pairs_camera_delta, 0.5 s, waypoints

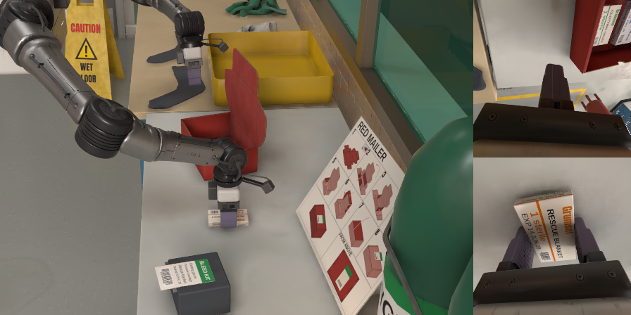R -22 145 1774, -1 86 50, 6 50 -86, 55. L -128 -235 2163, 9 97 23, 11 22 -97, 0. Camera 1827, 1 -87 -50

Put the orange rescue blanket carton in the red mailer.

R: position x=+0 y=-34 z=-20 rotation rx=+0.0 ry=+0.0 rz=+0.1 grip=-2 | L: grip=+1
